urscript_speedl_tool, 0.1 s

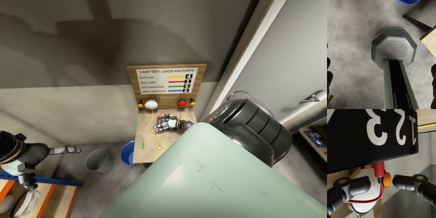R -18 737 476, -81 34 47, -51 -1 -86, 25, tips 0 -22 129, 23 102 130, 0 20 130, -23 103 129. L -403 451 89, 0 100 0, 73 0 69, 126, tips 0 76 145, 23 -74 147, 0 -74 147, -23 -74 147. Base. Head -43 52. Camera 1634, 0 79 62, 100 0 0

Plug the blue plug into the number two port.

speedl(in_tool([-0.007, 0.002, -0.128, 0.14, 0.39, 0.25]), a=5) # right
rq_move(206) # right
set_thumb([0.000, 0.000, 0.000]) # right
set_index([0.000, 0.000, 0.000]) # right
set_middle([0.000, 0.000, 0.000]) # right
set_ring([0.000, 0.000, 0.000]) # right
speedl(in_tool([0.000, 0.000, 0.000, 0.00, 0.00, 0.00]), a=5) # left
rq_move(0) # left
set_thumb([0.000, 0.000, 0.000]) # left
set_index([0.000, 0.000, 0.000]) # left
set_middle([0.000, 0.000, 0.000]) # left
set_ring([0.000, 0.000, 0.000]) # left
set_base([0.000, 0.000, 0.00])
set_head([0.00, 0.00])
